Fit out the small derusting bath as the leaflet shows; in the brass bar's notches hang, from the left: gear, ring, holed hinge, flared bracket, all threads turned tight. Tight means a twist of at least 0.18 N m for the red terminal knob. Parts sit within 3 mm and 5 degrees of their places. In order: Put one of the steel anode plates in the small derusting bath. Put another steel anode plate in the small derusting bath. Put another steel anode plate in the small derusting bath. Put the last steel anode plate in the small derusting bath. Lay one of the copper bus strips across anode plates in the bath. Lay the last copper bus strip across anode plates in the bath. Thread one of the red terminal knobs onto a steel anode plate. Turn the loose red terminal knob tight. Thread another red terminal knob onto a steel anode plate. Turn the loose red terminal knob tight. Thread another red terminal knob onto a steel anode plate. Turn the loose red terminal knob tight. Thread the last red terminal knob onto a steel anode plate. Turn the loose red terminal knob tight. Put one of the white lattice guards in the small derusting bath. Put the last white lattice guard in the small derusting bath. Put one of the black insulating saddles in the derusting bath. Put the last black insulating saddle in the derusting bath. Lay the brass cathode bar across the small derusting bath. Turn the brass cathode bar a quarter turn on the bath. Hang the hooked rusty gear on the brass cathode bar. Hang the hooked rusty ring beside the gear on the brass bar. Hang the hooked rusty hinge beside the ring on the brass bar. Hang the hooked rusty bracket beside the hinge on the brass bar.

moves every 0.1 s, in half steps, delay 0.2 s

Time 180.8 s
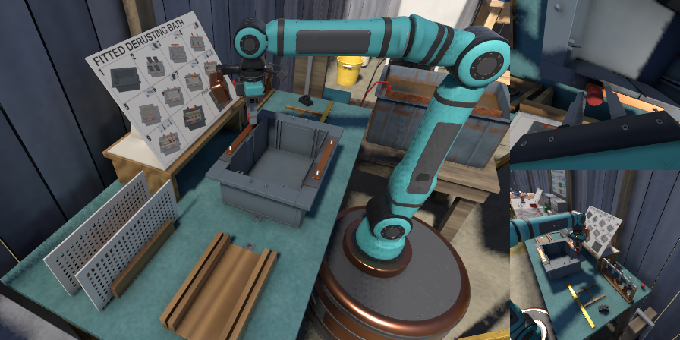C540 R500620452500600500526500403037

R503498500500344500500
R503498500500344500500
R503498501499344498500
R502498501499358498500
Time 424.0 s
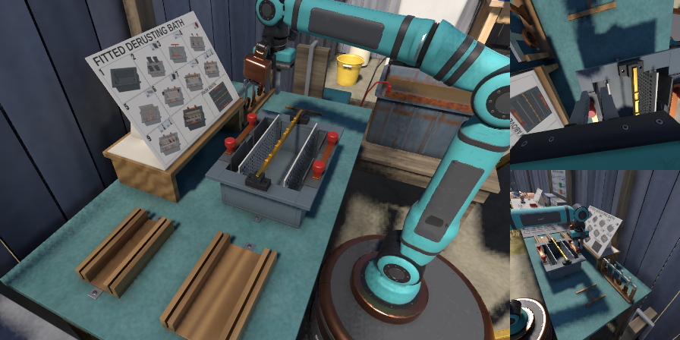C540 R516606471500600499591500459022

R482504655
R485504656
R485502656
R484502654
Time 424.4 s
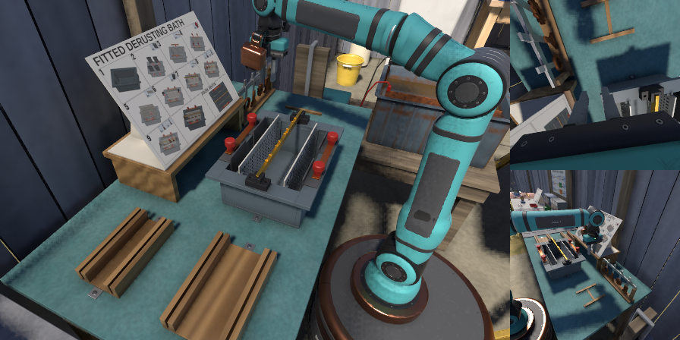C540 R513606494499600499591500459025

R484502654
R483504652
R483504652
R484506650
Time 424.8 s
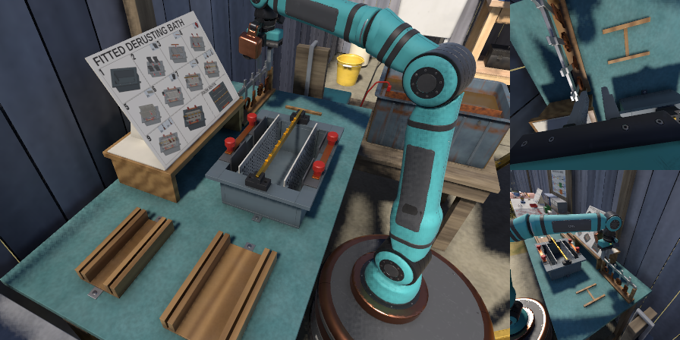C540 R510607517499600499591500459025

R486512638
R489526602
R493538562
R496534526502498499500
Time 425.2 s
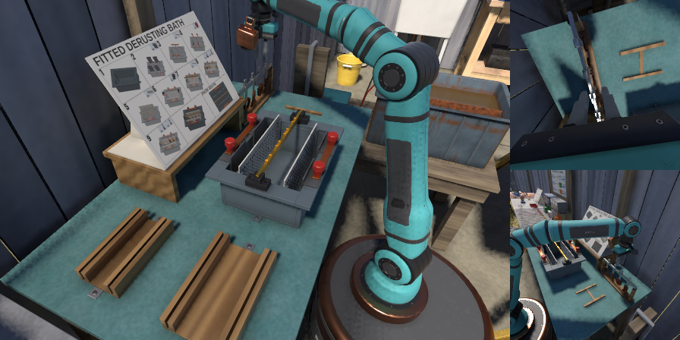C540 R507608540499600499591500459025

hold
hold
hold
hold
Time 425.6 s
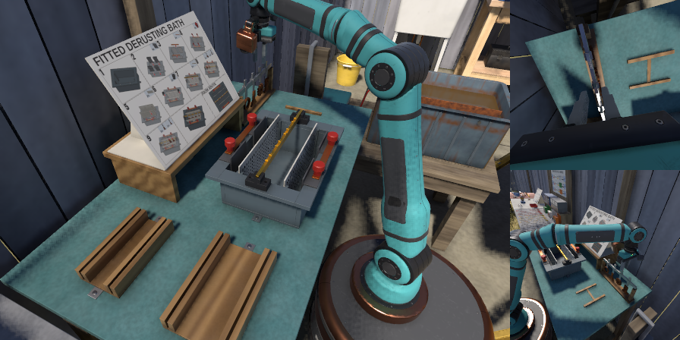C540 R507613545500600500592500460025

hold
hold
hold
R500496496
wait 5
R499516494500502500500
R500532491
R500546491
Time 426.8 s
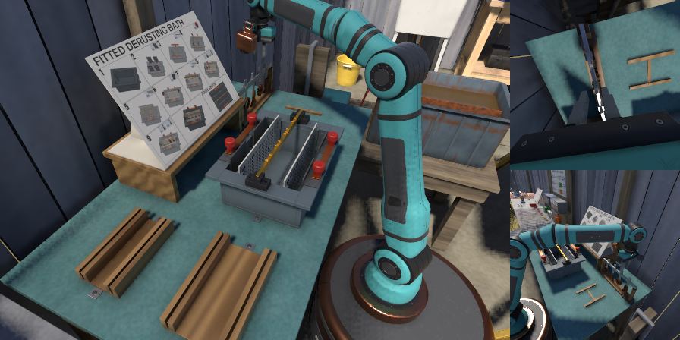C540 R507613545500600500592500460025

R501546493
R500532496
hold
hold
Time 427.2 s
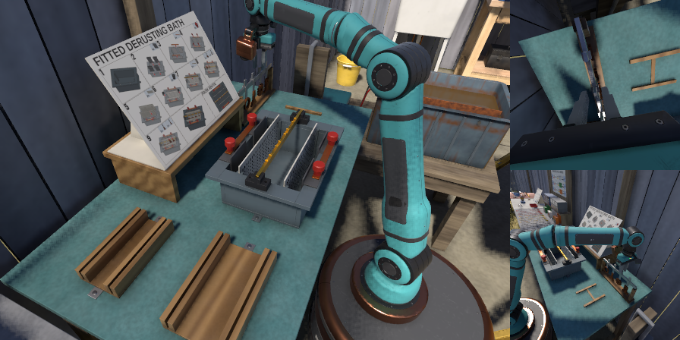C540 R507620545500600500591500459025

hold
R501498497500500500475
hold
hold
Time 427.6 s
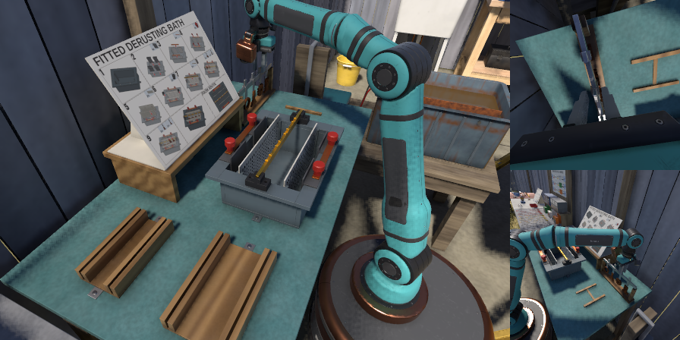C540 R506621545500600500591500459025

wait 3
R501480497
R503462497
R515434489
R525410482
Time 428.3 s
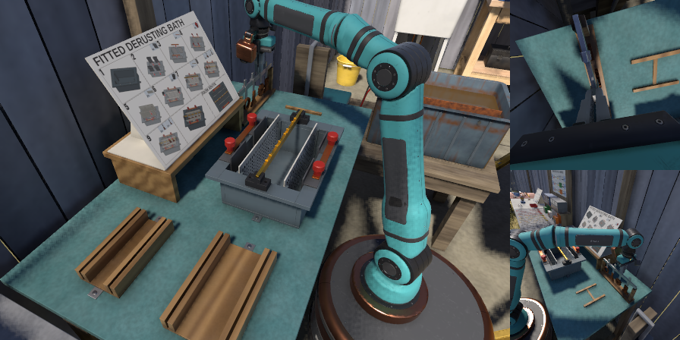C540 R506621545500600500591500459005

R525390469
R521380453
R510402421
R506430387
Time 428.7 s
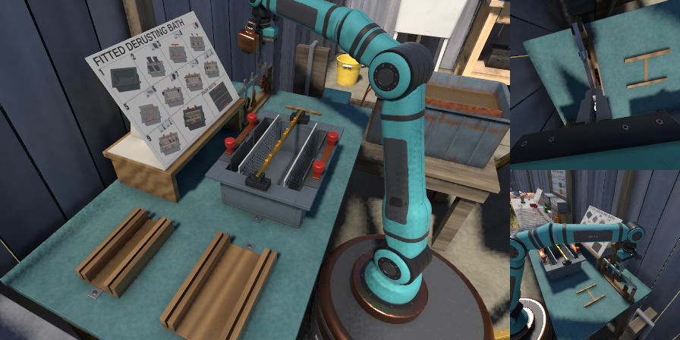C540 R509611543500600500591500459005

R505458361
R506470348
R506478344
R506480344
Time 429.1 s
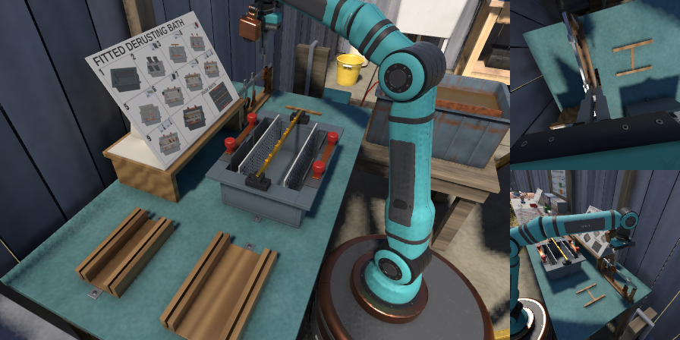C540 R510598529500600500591500459005

R505482342
R506480344
R506480344
R505480344
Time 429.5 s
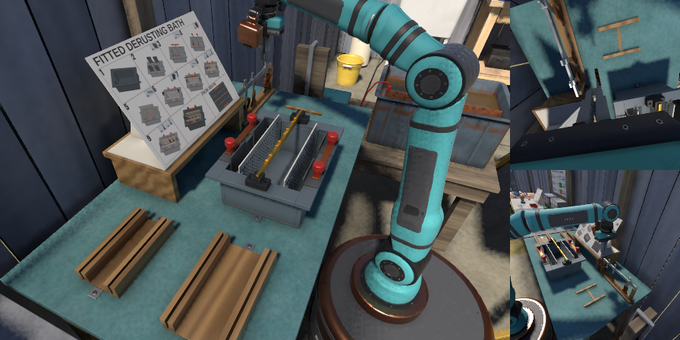C540 R511595506500600500591500459005

R506482344
R506482344
R506482344
R505482346
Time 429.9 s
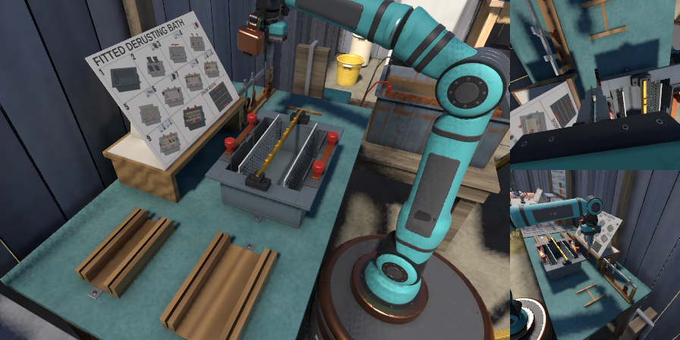C540 R511593483500600500591500459005

R505480346
R505480346
R506480344
R506482344
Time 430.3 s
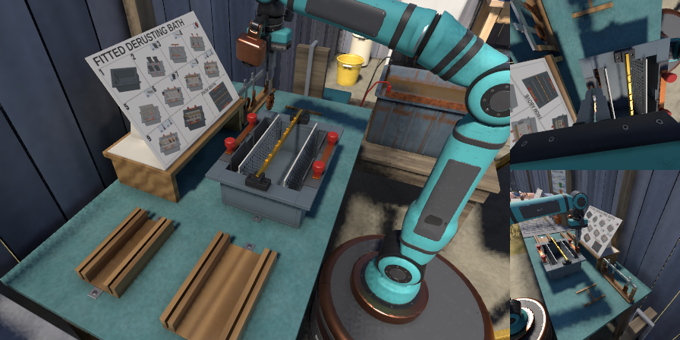C540 R512591460500600501591500459005

R506482344
R506482344
R507482345
R507482345
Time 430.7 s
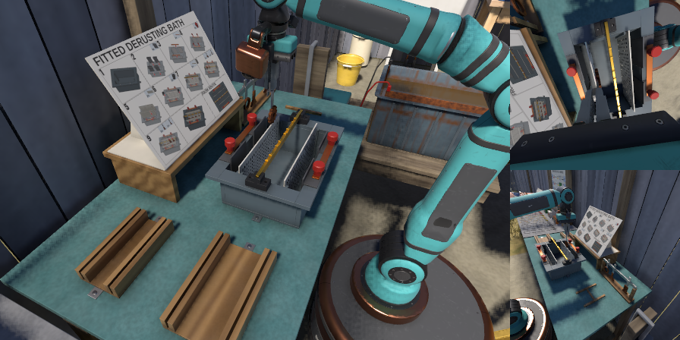C540 R513588437500600501591500459005

R506488348
R504502358
R503542395
R502586440
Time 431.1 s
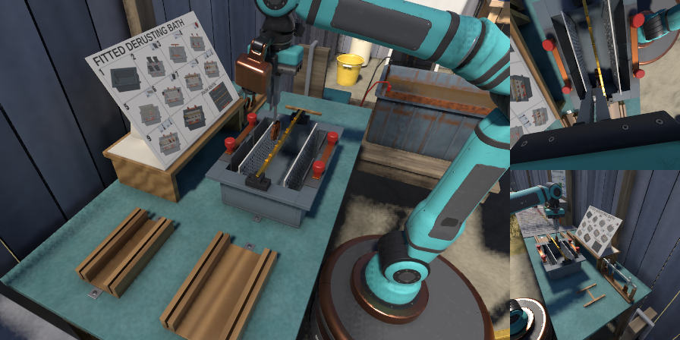C540 R514586414500600501591500459005

R498610477498500501500
R492612497
R488592503
R487570506
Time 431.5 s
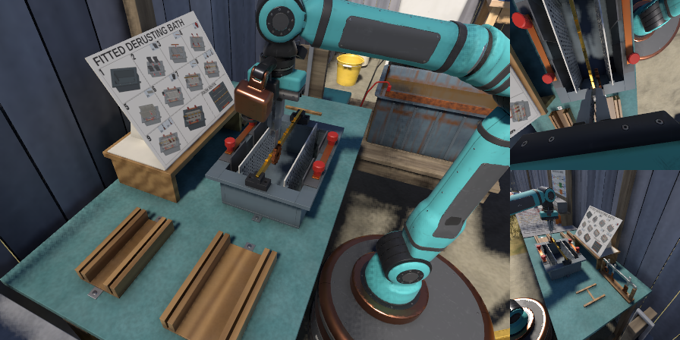C540 R514596401500600500591500459005

R491542504
hold
hold
hold
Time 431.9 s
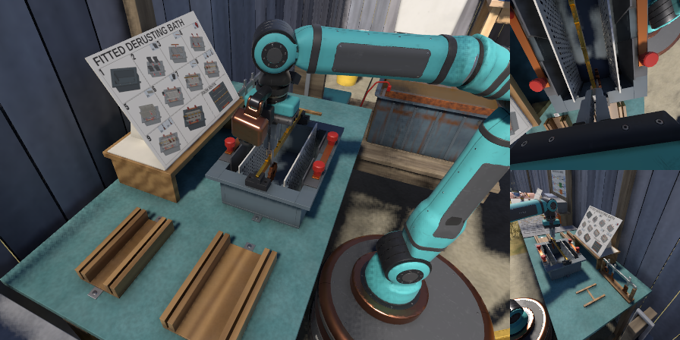C540 R512609401500600500591500459005

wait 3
R503498501
R503498503
hold
hold
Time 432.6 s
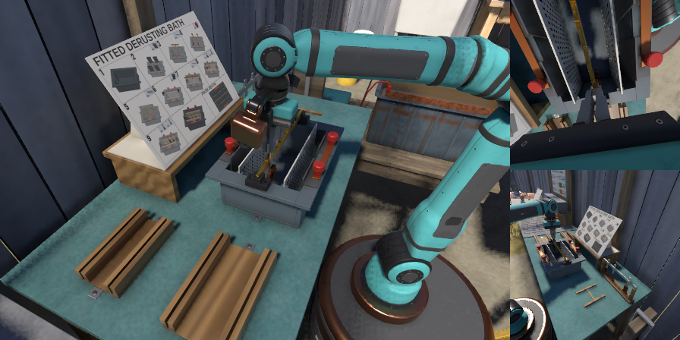C540 R511610401500600500591500459005

R504498500
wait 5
R500504500
R498510501500498500500
R498514501
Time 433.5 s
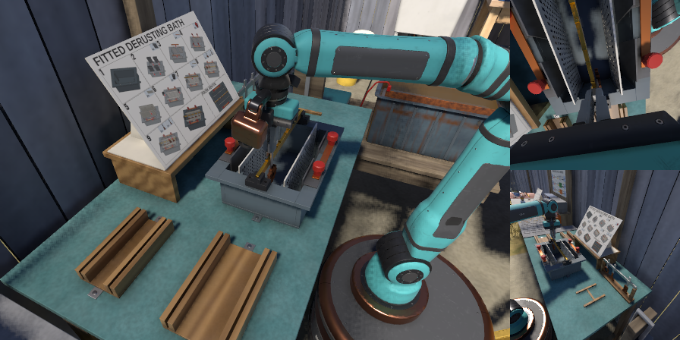C540 R512610402500600500591500459005

R500514500
R502510499
R502504499
hold
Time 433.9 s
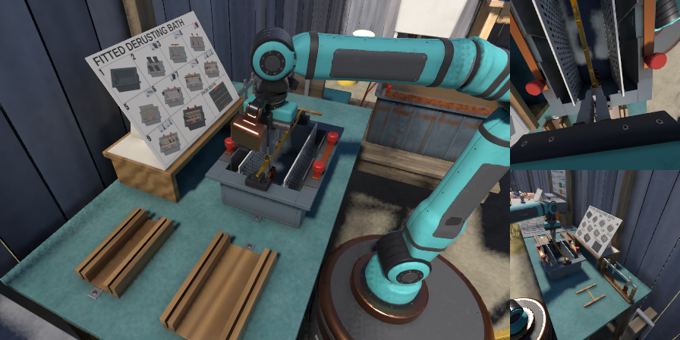C540 R511612402500600500592500460005

hold
R502502499
R502508499
R502512499
R503514501
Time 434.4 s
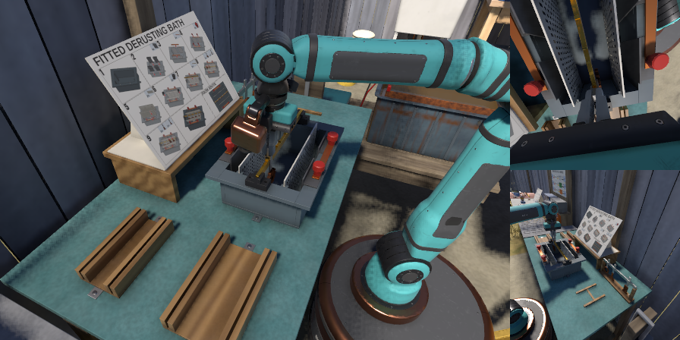C540 R511613402500600500592500460005

R503510501
hold
hold
hold
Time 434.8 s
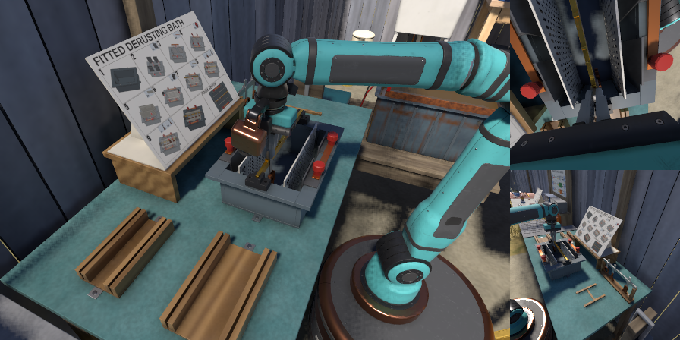C540 R511615402500600500592500460005

R502500499500500500513
hold
R502500499
hold
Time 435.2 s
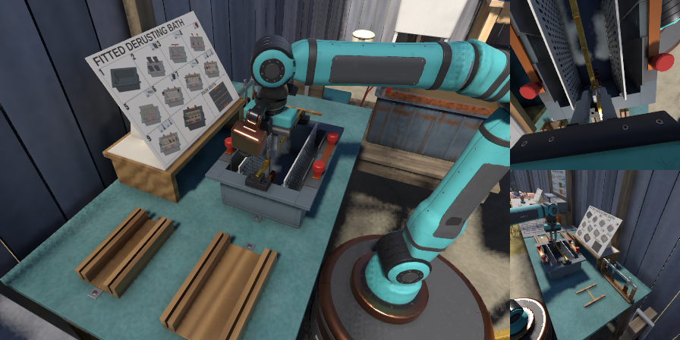C540 R511615402500600500592500460018

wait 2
R502478499
R502454504500504500500
R498426525500520500500
R495412553500542500500
R488430592500572500500
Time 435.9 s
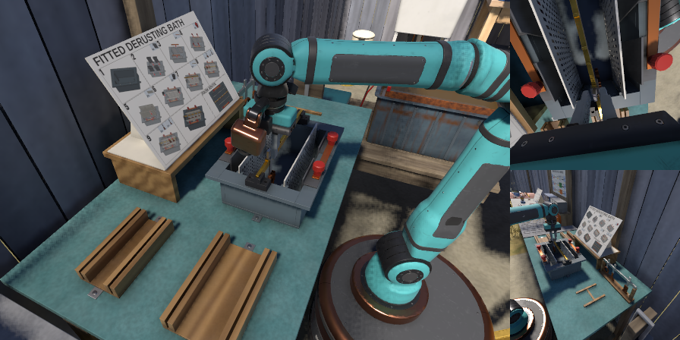C540 R511613402500600500591500460018

R483458622500598500500
R480486645500614500500
R480500654503622500500
R478506658503626500500
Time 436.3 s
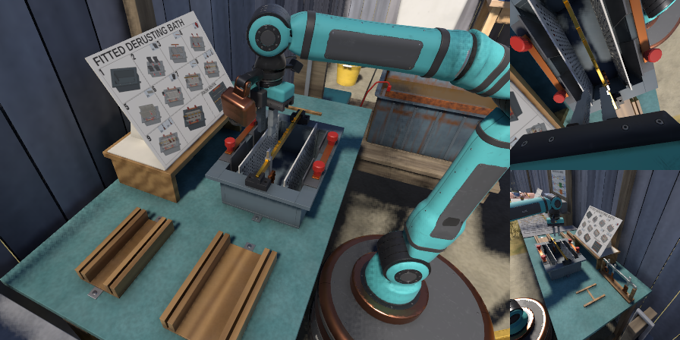C540 R509603412500600499576500435018

R477508660503626499503
R478508660502628501500
R478508661502626500500
R479508659502626500500
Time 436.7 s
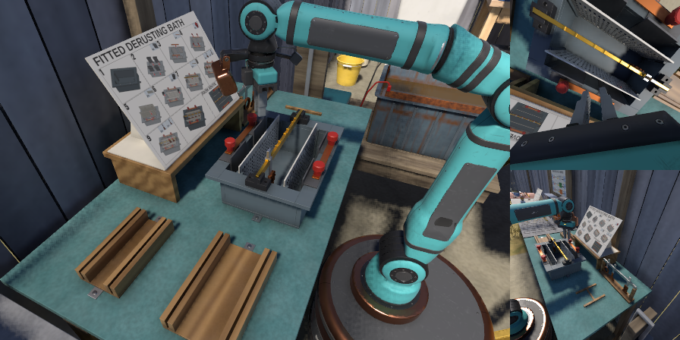C540 R506603435500600499522499402018

R477508659502626500505
R476510660502626499500
R478508660502628499500
R477508661502626499500
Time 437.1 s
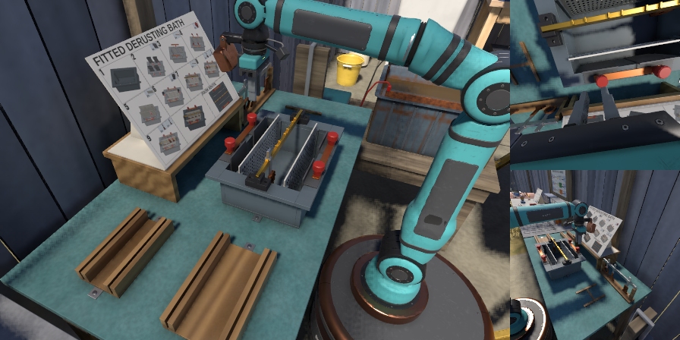C540 R502604459499600499458499409023

R478508659501626499500
R476510659501626498500
R477510657503626499503
R477512655503624499500
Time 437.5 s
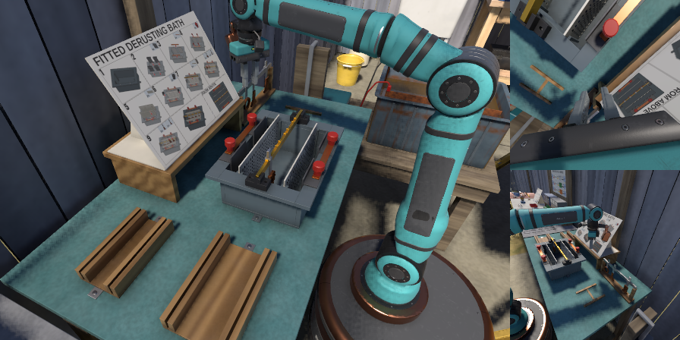C540 R498605483500600499411499454023

R478518644502616500500
R486532610502588500500
R491542568502556500500
R497536532
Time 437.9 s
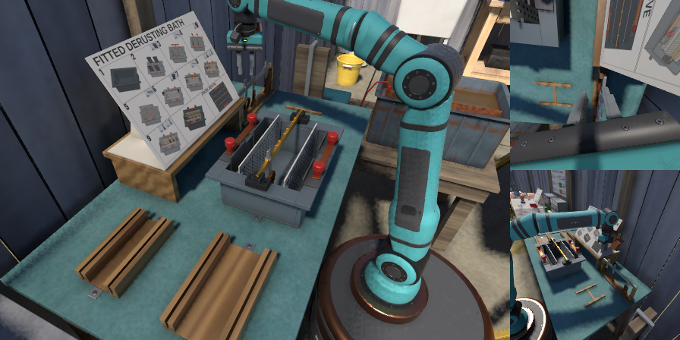C540 R494607506500600500401500517026

hold
hold
hold
R501498497500500500500
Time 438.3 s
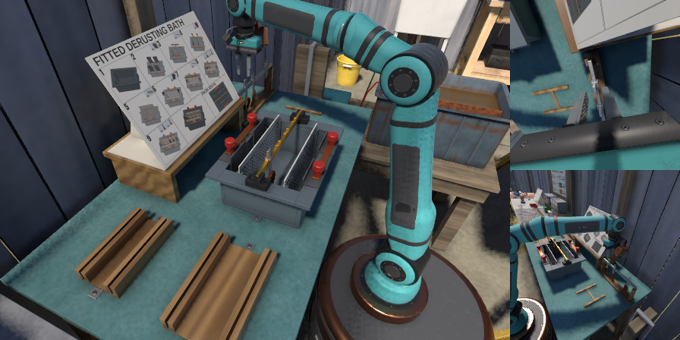C540 R493613515500600500408500540026

R501498497
hold
hold
hold
hold
R500496496
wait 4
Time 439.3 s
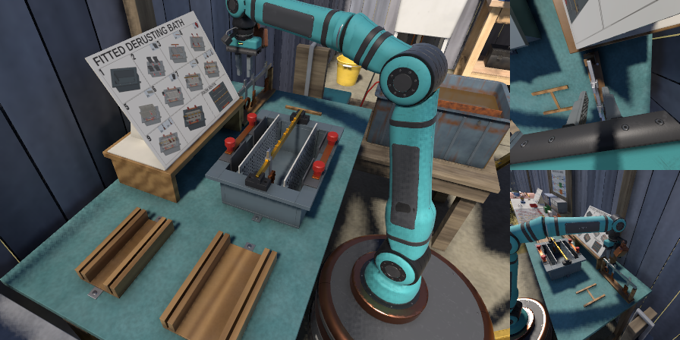C540 R493613515500600500409500540026

hold
R501516497
R504536498
R504548498
R504548498
R501532497
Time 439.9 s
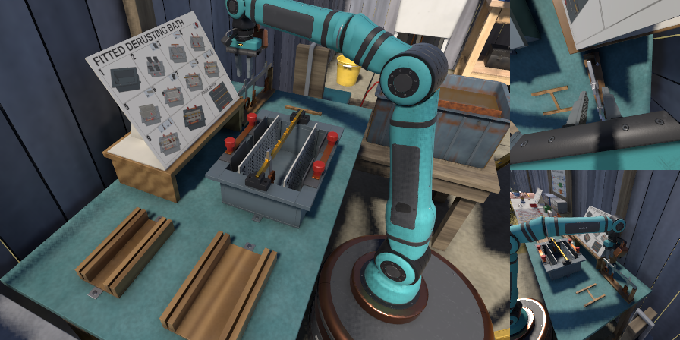C540 R493615515500600500409500540026

hold
hold
hold
R501498497500500500474
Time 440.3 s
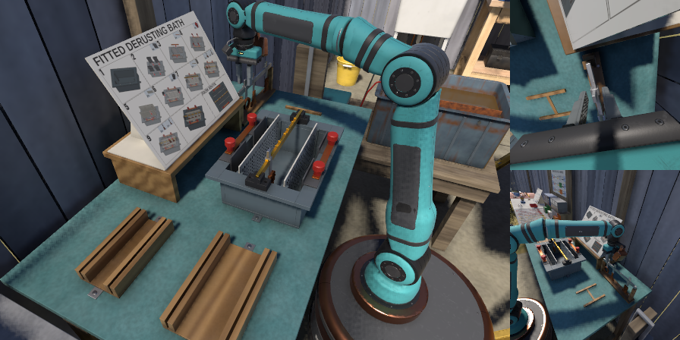C540 R493621515500600500409500540026

hold
hold
R502498499
hold
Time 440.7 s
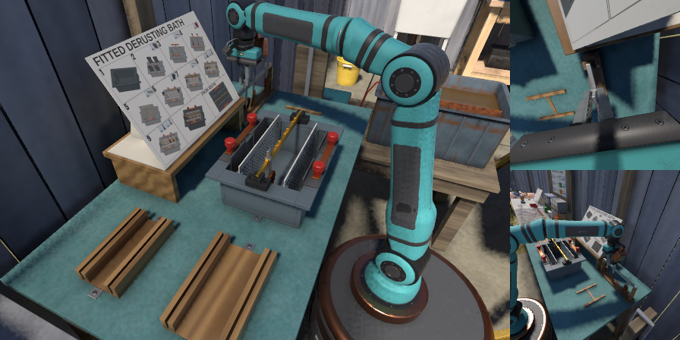C540 R493622515500600500409500540006

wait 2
R501480497
R503460497
R514430492
R528406483
R532388468
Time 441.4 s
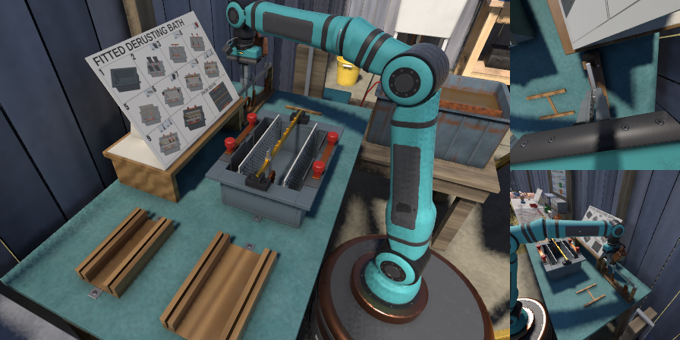C540 R493620515500600500409500540005

R529380448
R527402414
R530430381
R536454359
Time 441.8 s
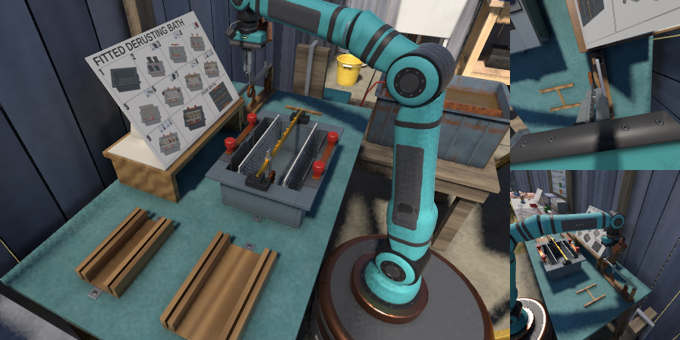C540 R497605512500600500409500541005

R539466347
R540472344
R537474343
R538474345
